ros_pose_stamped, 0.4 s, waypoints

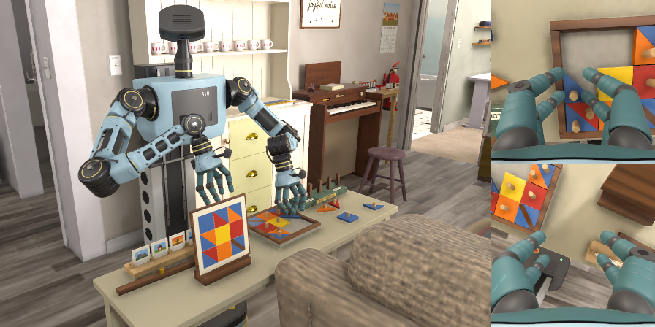R 407 -135 934, 33 14 -93, 38 -93 0, 69, tips 19 -43 131, 19 43 131, -19 43 131, -19 -43 131. L 480 125 829, 36 -3 -93, -8 -100 0, 23, tips 19 20 131, 19 -19 131, -19 -19 131, -19 20 131. Base. Camera 1298 -841 1407, -70 64 -31, 68 74 0
right_pose: {position: {x: 0.4067, y: -0.1353, z: 0.9341}, orientation: {x: -0.965, y: -0.189, z: -0.181, w: 0.036}}
right_gripper: {position: 0.0691}
right_thumb: {thumb_x: 0.0186, thumb_y: -0.0426, thumb_z: 0.1309}
right_index: {index_x: 0.0186, index_y: 0.0427, index_z: 0.1310}
right_middle: {middle_x: -0.0186, middle_y: 0.0426, middle_z: 0.1312}
right_ring: {ring_x: -0.0186, ring_y: -0.0431, ring_z: 0.1310}
left_pose: {position: {x: 0.4801, y: 0.1250, z: 0.8293}, orientation: {x: 0.982, y: -0.039, z: 0.185, w: 0.006}}
left_gripper: {position: 0.0226}
left_thumb: {thumb_x: 0.0186, thumb_y: 0.0201, thumb_z: 0.1309}
left_index: {index_x: 0.0186, index_y: -0.0187, index_z: 0.1308}
left_middle: {middle_x: -0.0186, middle_y: -0.0195, middle_z: 0.1311}
left_ring: {ring_x: -0.0186, ring_y: 0.0199, ring_z: 0.1310}
base: {forward: 0.0000, left: 0.0000, turn_left: 0.000}

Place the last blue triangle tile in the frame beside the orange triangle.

right_gripper: {position: 0.0693}
right_index: {index_x: 0.0186, index_y: 0.0430, index_z: 0.1306}
right_middle: {middle_x: -0.0186, middle_y: 0.0432, middle_z: 0.1308}
right_ring: {ring_x: -0.0186, ring_y: -0.0432, ring_z: 0.1309}
left_pose: {position: {x: 0.4851, y: 0.1359, z: 0.8483}, orientation: {x: 0.982, y: -0.040, z: 0.186, w: 0.006}}
left_gripper: {position: 0.0304}
left_thumb: {thumb_x: 0.0186, thumb_y: 0.0234, thumb_z: 0.1316}
left_index: {index_x: 0.0186, index_y: -0.0229, index_z: 0.1304}
left_middle: {middle_x: -0.0186, middle_y: -0.0240, middle_z: 0.1314}
left_ring: {ring_x: -0.0186, ring_y: 0.0241, ring_z: 0.1313}
base: {forward: -0.0001, left: 0.0002, turn_left: 0.000}
